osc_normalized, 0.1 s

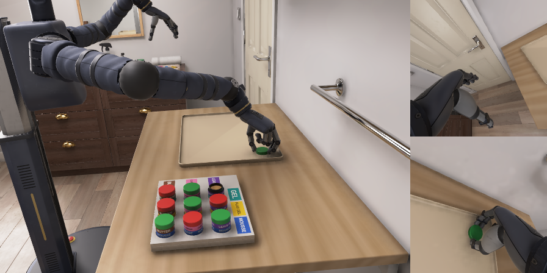R 638 -405 18, 0 0 -100, 80 -61 0, 33, tips 15 23 124, 24 71 125, 6 71 125, -10 41 64, -22 39 58. L 495 269 320, 0 0 -100, -100 0 0, 96, tips 15 12 123, 21 -106 124, 4 -106 125, -13 -107 122, -28 -104 102. Base. Camera 183 -1261 467, 28 88 -38, 95 -32 -6

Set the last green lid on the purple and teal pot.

[0.000, 0.000, 0.012, 0.000, 0.000, 0.000, 0.65, 0.000, -0.022, 0.017, 0.000, 0.008, 0.004, -0.001, 0.007, 0.004, 0.000, 0.000, -0.008, 0.000, 0.000, 0.000, 0.000, 0.000, 0.000, 0.000, 0.000, 0.000, -1.00, 0.000, 0.000, 0.000, 0.000, 0.000, 0.000, 0.000, 0.000, 0.000, 0.000, 0.000, 0.000, 0.000, 0.000, 0.000, 0.000, 0.000, 0.000]
